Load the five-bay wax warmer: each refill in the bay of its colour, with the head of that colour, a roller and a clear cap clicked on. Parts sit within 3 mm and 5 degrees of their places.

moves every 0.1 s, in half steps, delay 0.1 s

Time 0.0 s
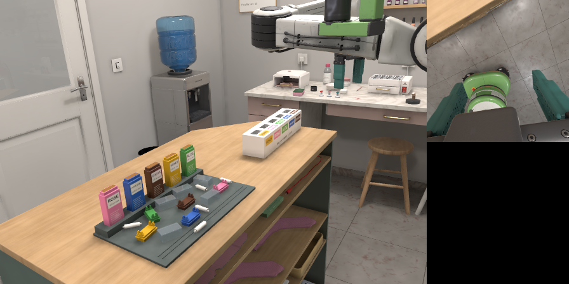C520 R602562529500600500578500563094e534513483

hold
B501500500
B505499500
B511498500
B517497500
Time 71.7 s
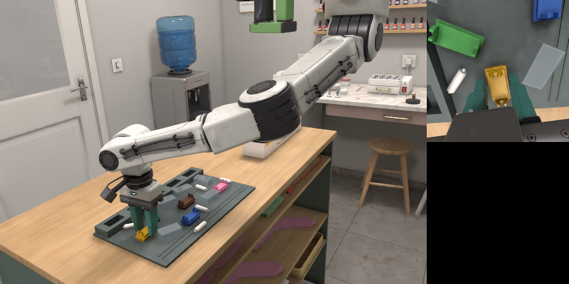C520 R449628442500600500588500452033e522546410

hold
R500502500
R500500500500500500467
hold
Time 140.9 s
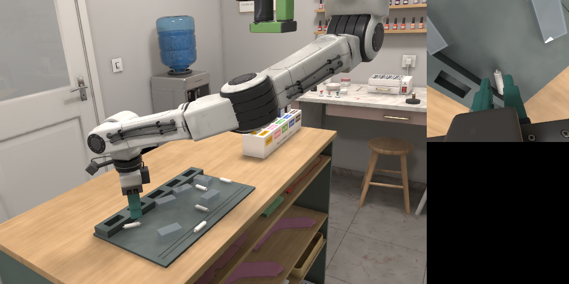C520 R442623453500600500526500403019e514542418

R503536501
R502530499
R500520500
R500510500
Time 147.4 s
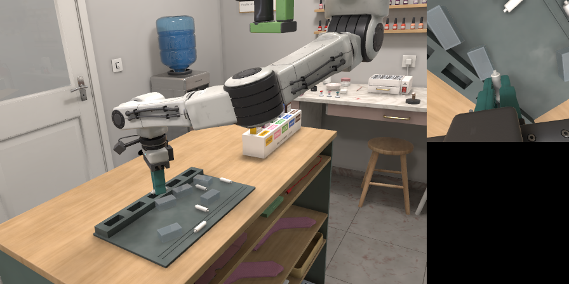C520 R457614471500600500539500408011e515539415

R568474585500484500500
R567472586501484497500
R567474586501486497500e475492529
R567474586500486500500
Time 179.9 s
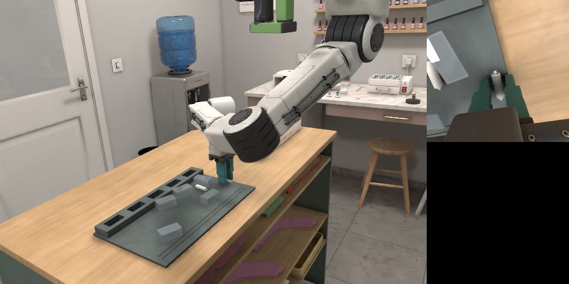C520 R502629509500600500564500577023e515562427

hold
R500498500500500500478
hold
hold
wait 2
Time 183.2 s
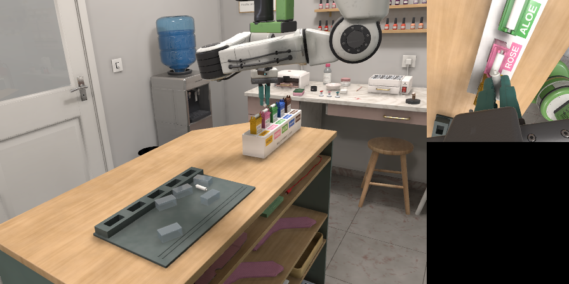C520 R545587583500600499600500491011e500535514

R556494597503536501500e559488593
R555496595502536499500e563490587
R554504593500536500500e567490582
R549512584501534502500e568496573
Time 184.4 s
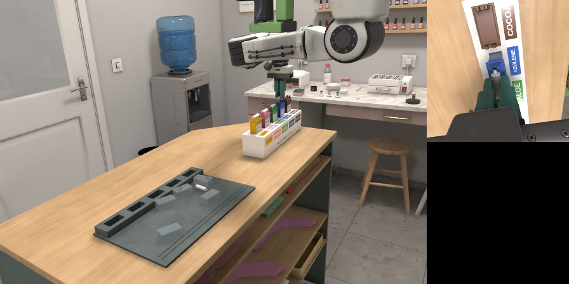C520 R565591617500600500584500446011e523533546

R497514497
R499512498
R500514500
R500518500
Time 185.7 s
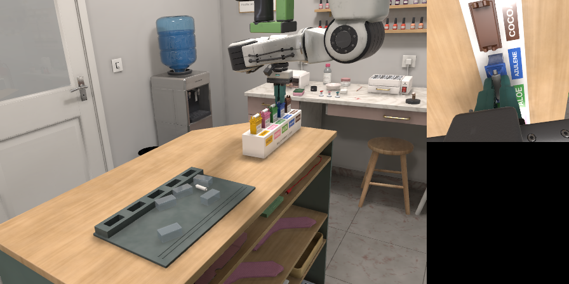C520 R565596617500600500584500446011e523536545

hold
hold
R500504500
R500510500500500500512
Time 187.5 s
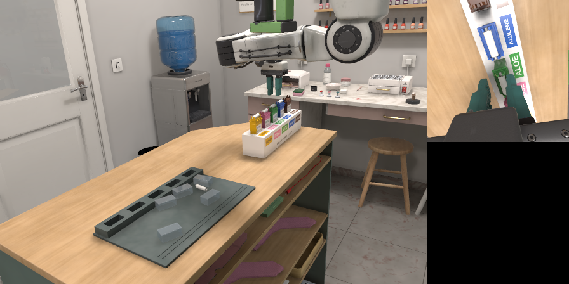C520 R556585605500600501576500435030e513531537

R435502413498532501500
R437506413500530500500e449506410
R437510413500530500500e454504406
R436512415497532499500e460506404
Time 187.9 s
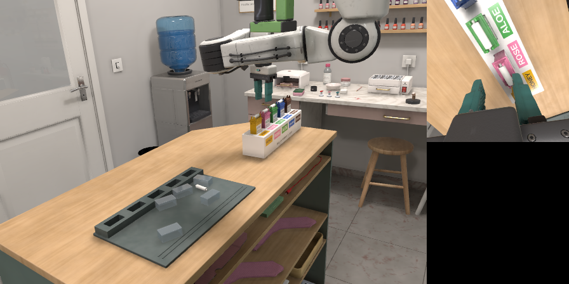C520 R542585586500600501560501420041e501531518

R436512415497532499500e465506402
R435508413500530500500e469500396
R435508413500530500500
R436510415498532501500
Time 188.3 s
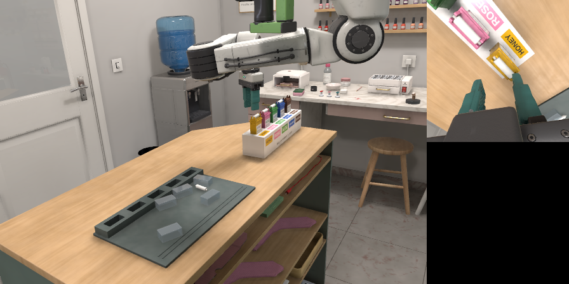C520 R526588566500600501537500407041e492532490

R438510414498532501500
R438512414500530500500e497496396
R436514415500530500500
R436516415500532500500
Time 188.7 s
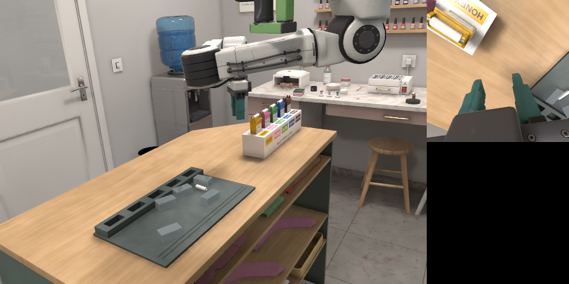C520 R515590550500600500518500402041e491533473

R436518415500532500500e518516401
R439522416500532500500e523514408
R439526418498532501500e525510414
R439532418498532501500e528508417
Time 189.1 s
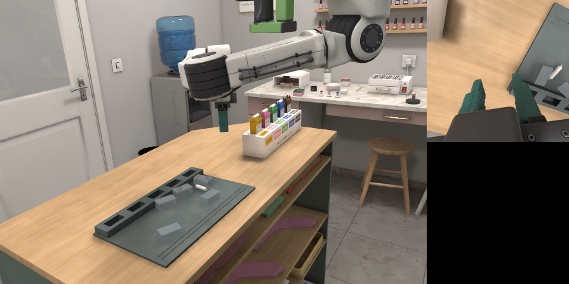C520 R501595532500600500494500400041e494535452

R440538420500530500500e531510424
R444548425500530500500e531514435
R449558432500532500500e529516446
R457572443500532500500
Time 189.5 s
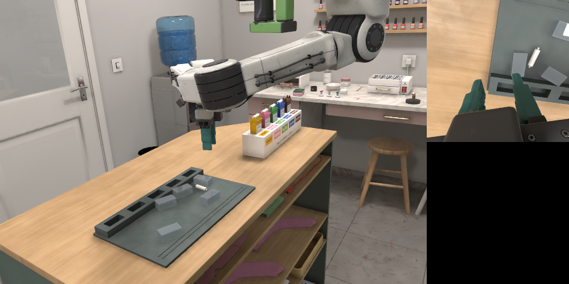C520 R489604515500600500472500404041e501537436

R469578456500528500500
R483566477501522502500
R495544491501514502500
R499520498
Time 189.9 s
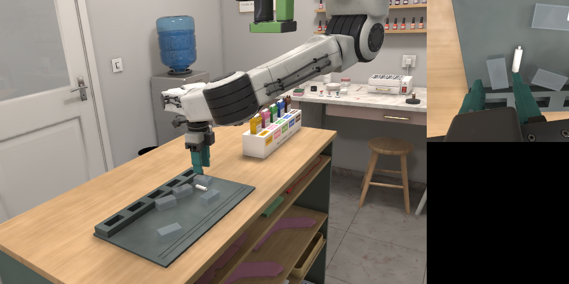C520 R483619508500600500455500411041e505543430

R500506500498502501500
R500500500
R500500500500500500500
hold
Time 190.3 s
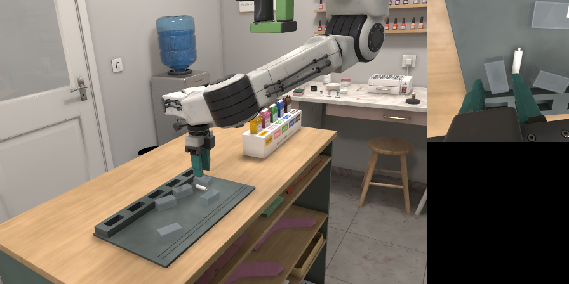C520 R483621508500600500453500412041e505544430

R500498500
R500502500
R502508499
R503518501
R503526501
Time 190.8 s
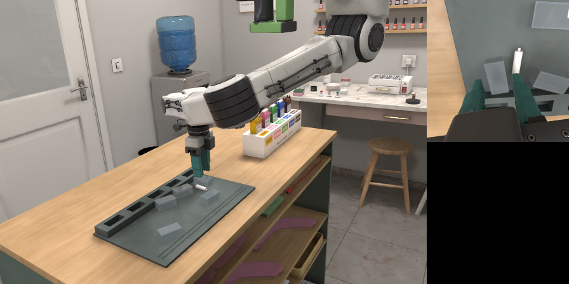C520 R483621508500600500453500412041e506545430

R500526500
R502520499
R500510500
R500504500
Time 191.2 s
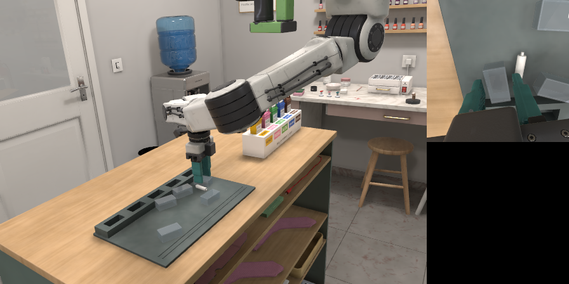C520 R484626508500600500453500412041e506548431

hold
R500500500500500500460
hold
hold
hold
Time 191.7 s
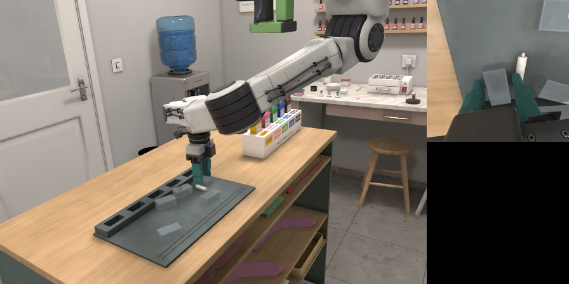C520 R483627508500600500453500412041e506548431

hold
hold
hold
hold
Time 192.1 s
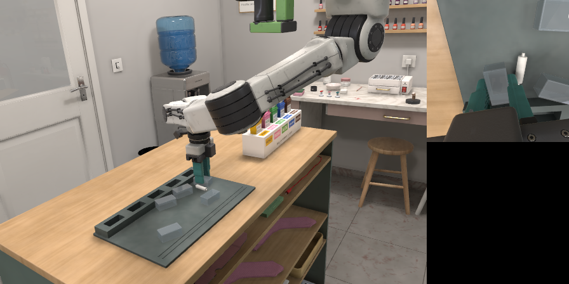C520 R483627508500600500453500412028e506548431

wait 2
R503484503500498500500
R510468509500494500500
R523456526500482500500
R534452540500470500500e483486523
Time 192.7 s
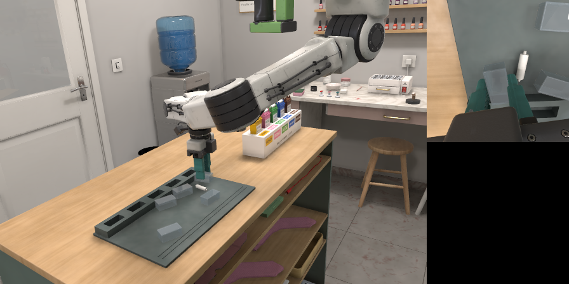C520 R485623509500600500456500410028e506547431

R541450551500464500500e479486534
R544454554500462500500
R546458553500462500500
R546458553500462500500
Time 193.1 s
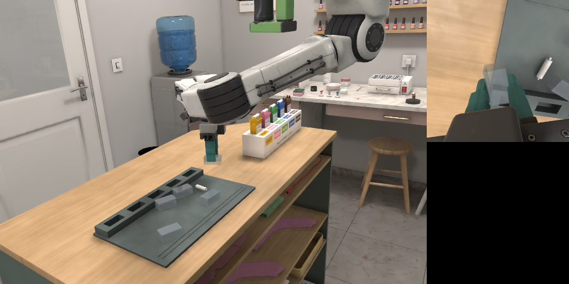C520 R493613520500600500481500402028e502545437

R546458555499462498500
R545460556499462498500
R545460556500462500500
R546458555500462500500
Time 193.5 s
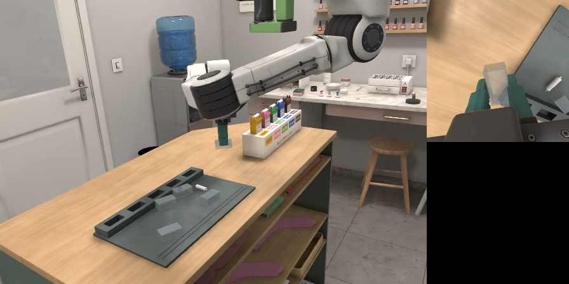C520 R503604531500600500509500400028e498545448

R546458555500462500500e482490565
R546460555500462500500e483488568
R546460555500462500500
R545460556500462500500
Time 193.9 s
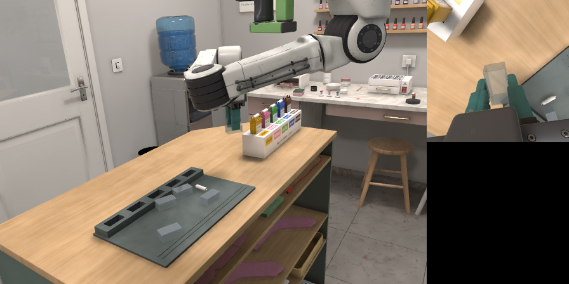C520 R513595543500600500536500407028e494543461

R544460554500462500500
R546462555500462500500e491468574
R547466557500462500500e492450576
R548470559500462500500e499464577
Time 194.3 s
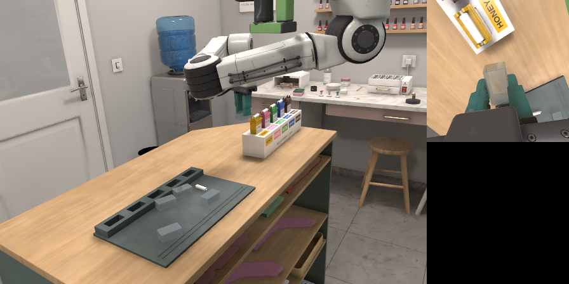C520 R522587555500600500561500420028e492540477

R550480560502462499500e508488578
R548494559502462499500
R534512540500470500500
R519524521500478500500
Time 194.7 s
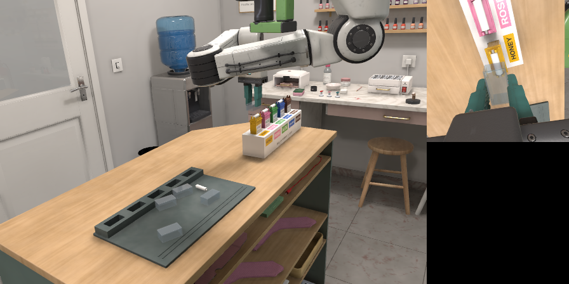C520 R532584567500600500580500440028e493535494

R507520506
hold
R500500500
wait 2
R499504496512500493500
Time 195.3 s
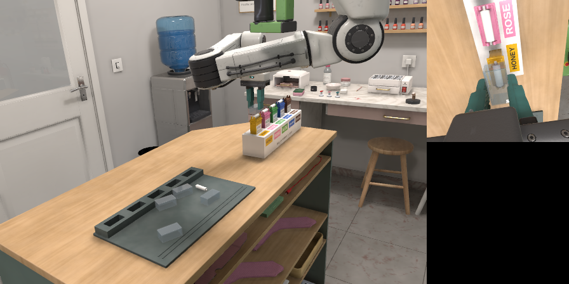C520 R534587569500600500584500445028e494538497

R495508493520502486500
R495508493515502490500
R500510500507500495500
R503510503
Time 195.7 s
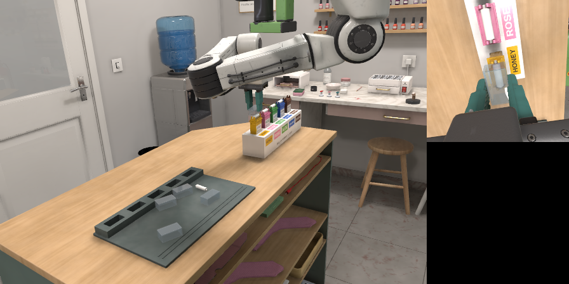C520 R533589568506599510583500445028e494543489

R503508501
R503508501497500503500
R501510502491500505500
R501510502486500509500
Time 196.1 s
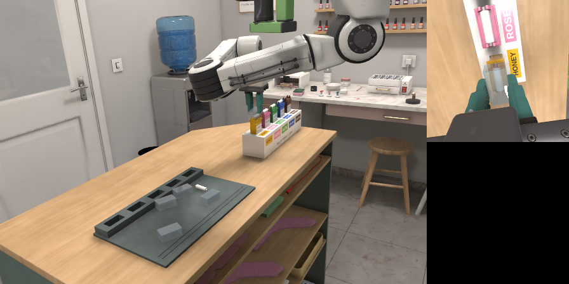C520 R534591569506599510583500445028e494544489

R500510500485500510500
R500512500490500508500
R500516500
R500524500498500501500e503508503
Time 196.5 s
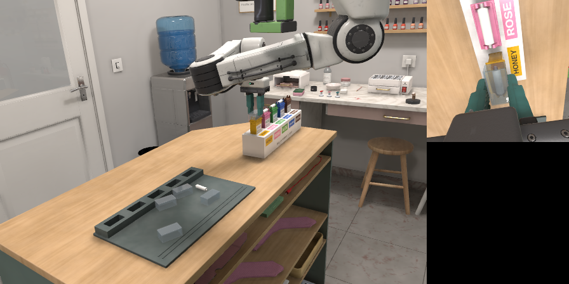C520 R534593569500600501583500445028e495542496

R500530500e502510499
R500534500e501510497
R500530500e504516499
R500516500e501510497
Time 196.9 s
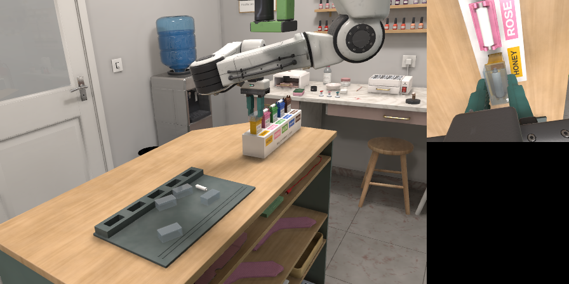C520 R534595569500600500583500445028e495542496

R500502500e500502500
R500492500e498494501
R500484500
R502484499
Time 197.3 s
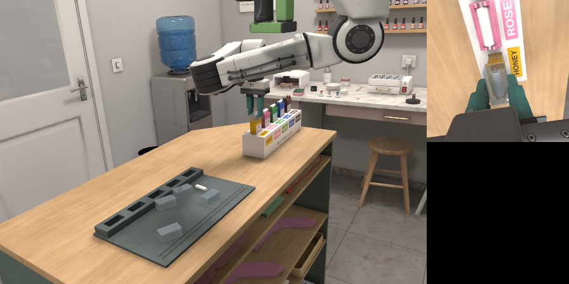C520 R533594569500600500583500445028e495542496

hold
R500496500
hold
hold
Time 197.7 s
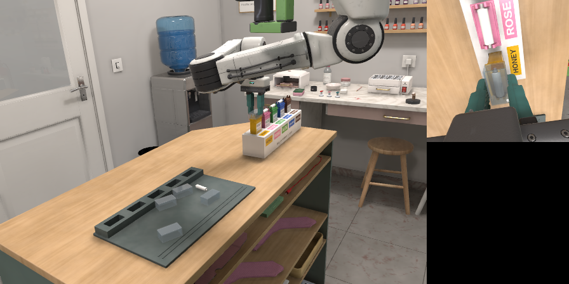C520 R534592569500600500583500445028e495540497

hold
R500508500
R500516500500500500512
R502512499
R502504499
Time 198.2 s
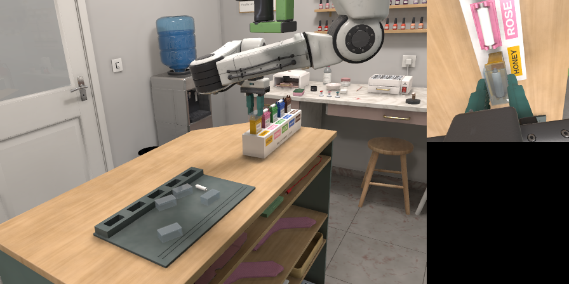C520 R533594569500600500583500445028e495541496

hold
hold
hold
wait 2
R497484497
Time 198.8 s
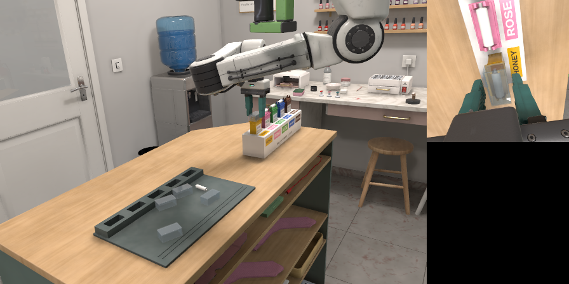C520 R534595569500600500583500445040e495542496

R492468490500498500500
R477462466500486500500
R459466443500474500484
R447474428500466500500e486488411
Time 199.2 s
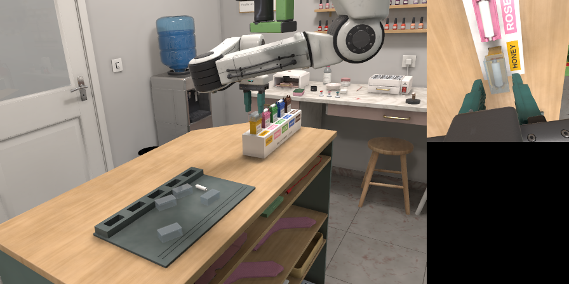C520 R531590566500600500585500448040e494540493

R444484420500462500500e491492403
R442494419500462500500e498500398
R442498419500464500500e505504400
R443500421498464501500e509506400
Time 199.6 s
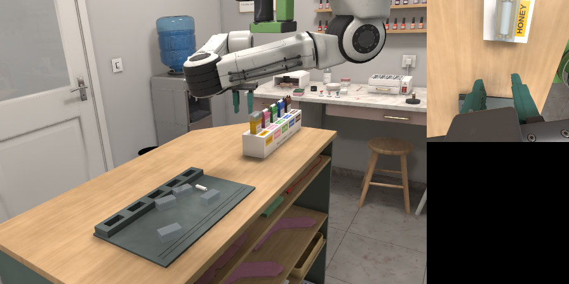C520 R518586548500600501597500475029e492539467

R443500421498462501500e512484406
R443500421500462500500e515466404
R442502419500464500500e522472404
R442506419500464500500
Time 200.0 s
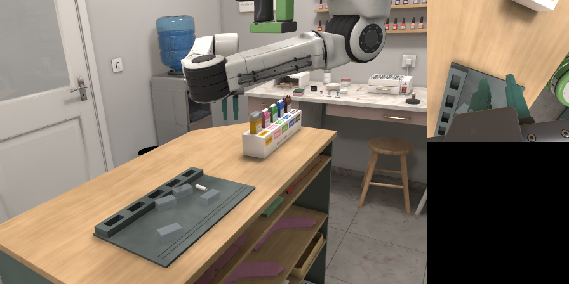C520 R507586533500600500600500500024e494536452

R443512421500464500500
R445520422500462500500
R447532426500462500500
R449546432498464501500
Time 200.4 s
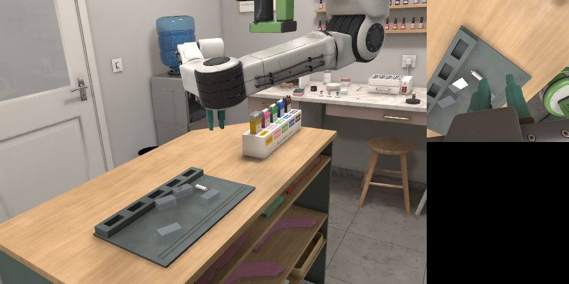C520 R495589516500600501596500526024e502537434

R455558438498464501500e534526455
R464570449500464500500e532534466
R472582459500464500500e529542476
R481590473500464500500
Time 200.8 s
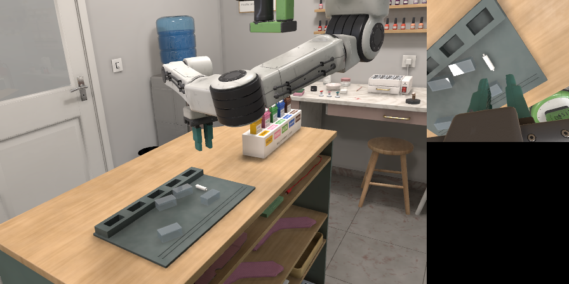C520 R485603502500600500584500554024e511546423

R487586483500464500500e527564498
R493568492500472500500e523558504
R499546496498482501500
R501522497
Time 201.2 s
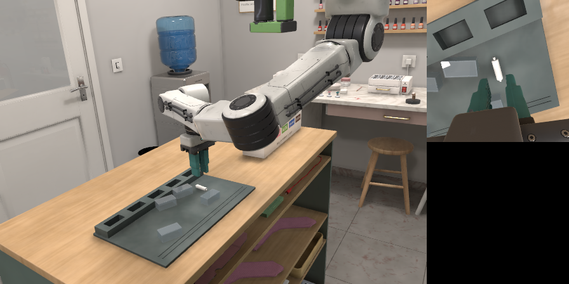C520 R482618499501600500571499571024e515555423

R500506500
hold
hold
hold
R501508502
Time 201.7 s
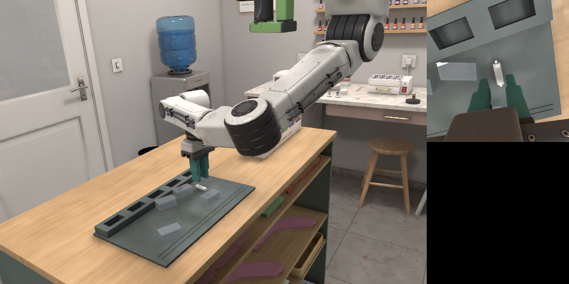C520 R482621498500600500568500573024e515557423

R501520502
R501530502
R501534502
R501530502
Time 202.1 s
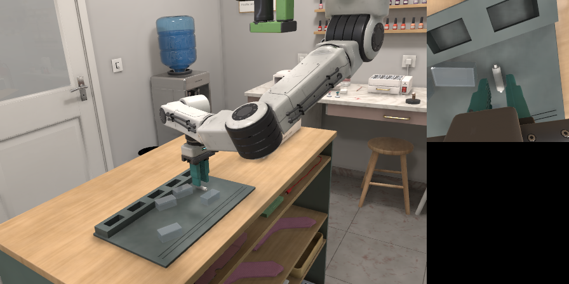C520 R482626499500600500568500573024e516559424

R500522500
hold
hold
hold
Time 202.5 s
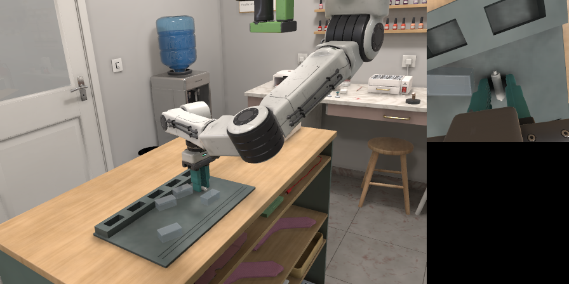C520 R482630499500600500568500573024e517561424

R500500500500498500476
hold
hold
hold
hold
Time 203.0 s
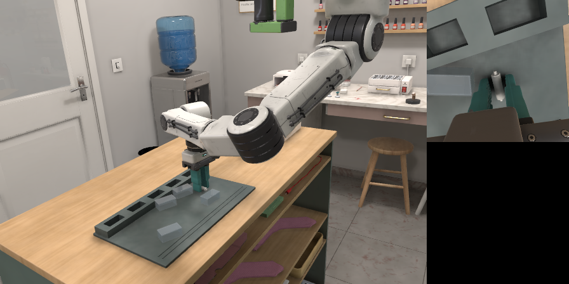C520 R482630499500600500568500574018e517561424

hold
hold
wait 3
R500482500
R503460501
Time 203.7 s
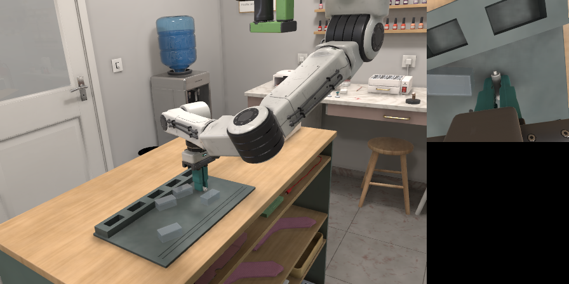C520 R482630499500600500568500574011e517561424

R508432510e483466496
R514410520500502500500e475456503
R527404537500504500500e470460516
R537410552500508500500e464464529
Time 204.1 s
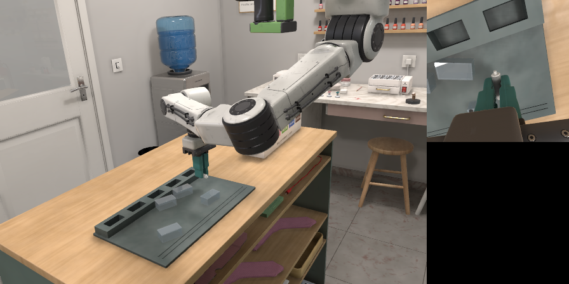C520 R484617501500600500568500573011e514555424

R546424566500516500500e457466544
R552434575499524498500
R556446581501528497500
R560454584502528499500
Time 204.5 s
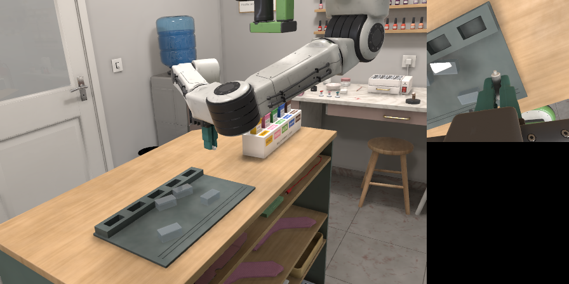C520 R493600514500600500576501565011e505548433

R561464588500528500500
R562470590500528500500e458460597
R564476591500528500500e461448600
R564478589502528499500e472460607
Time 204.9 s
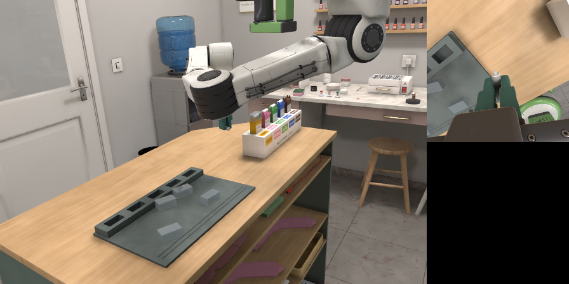C520 R506592533500600500588500548011e496543451

R564484591502528499500
R562486592500526500500
R564488591500526500500
R565490593502528499500e506488613
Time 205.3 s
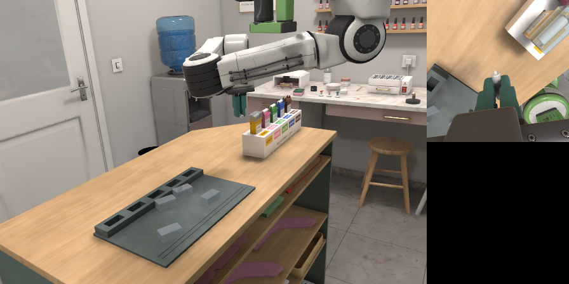C520 R521587554500600499596500527011e492537481

R565490593502528499500
R564490591500528500500
R564490591500528500500
R564490591502528499500e535486604
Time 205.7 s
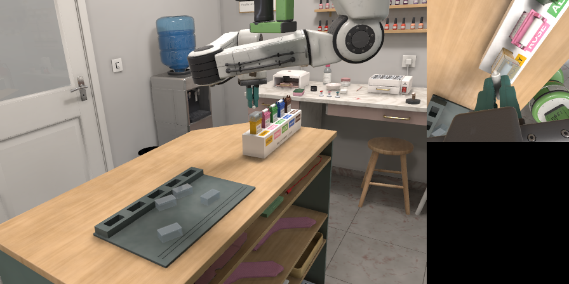C520 R533586572500600499600500509011e494535499

R565492593502528499500e540482600
R564490591502528499500
R564490591501526502500
R564490591501526502500
